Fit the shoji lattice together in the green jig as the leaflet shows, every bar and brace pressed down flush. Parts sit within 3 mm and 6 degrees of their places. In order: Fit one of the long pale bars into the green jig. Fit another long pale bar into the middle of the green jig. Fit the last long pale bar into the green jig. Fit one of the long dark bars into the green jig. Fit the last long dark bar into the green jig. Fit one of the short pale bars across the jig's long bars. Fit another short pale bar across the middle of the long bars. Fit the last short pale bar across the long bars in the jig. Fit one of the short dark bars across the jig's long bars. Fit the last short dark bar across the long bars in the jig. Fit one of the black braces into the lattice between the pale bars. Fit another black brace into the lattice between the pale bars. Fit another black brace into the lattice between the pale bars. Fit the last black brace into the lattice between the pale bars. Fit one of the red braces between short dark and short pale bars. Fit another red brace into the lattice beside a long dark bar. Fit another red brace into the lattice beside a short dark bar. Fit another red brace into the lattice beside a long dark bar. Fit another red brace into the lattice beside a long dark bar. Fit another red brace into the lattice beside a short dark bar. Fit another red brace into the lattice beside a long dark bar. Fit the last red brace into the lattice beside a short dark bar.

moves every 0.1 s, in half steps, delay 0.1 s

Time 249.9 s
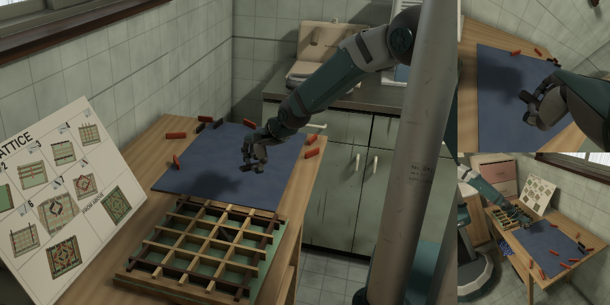C527 R515642517488599498455496589007t518531606i518562608m506544565e577535439

R461500398497484500500
R468500396498482499500
R472500394500482500500
R472498394500482500500
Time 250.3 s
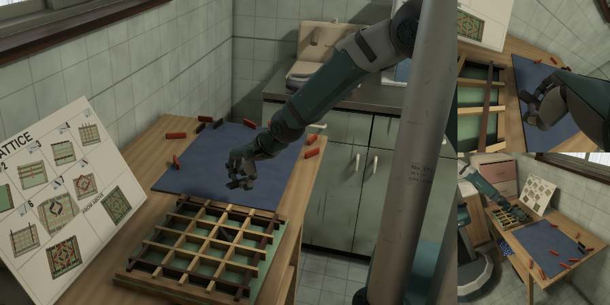C527 R507642493488599496443496582007t518531606i518562608m506544565e575529427

R473498395500482500500
R477500393498482499500
R480500390498480499500
R485500389500480500500
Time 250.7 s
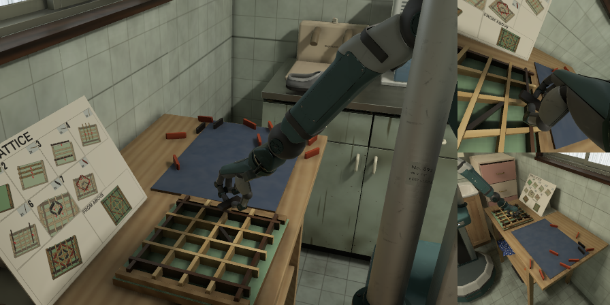C527 R502642471489599495432496573007t518531606i518562608m506544565e576525418

R494500391499482502500
R503500390497482500500
R510500391498480499500
R513500390498478499500
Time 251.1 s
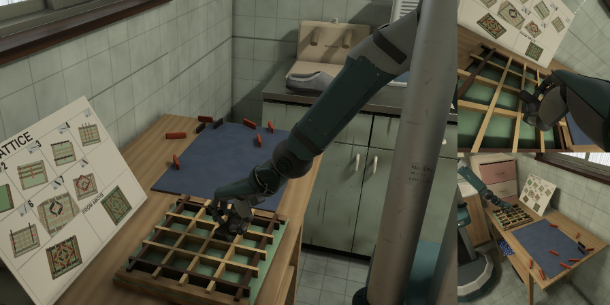C527 R502642448489599493422496563007t518531606i518562608m506544565e578521409

R514500392498478499500
R515498394499480502500
R514500402499480502500i501495497m500501500
R511500425498484499500
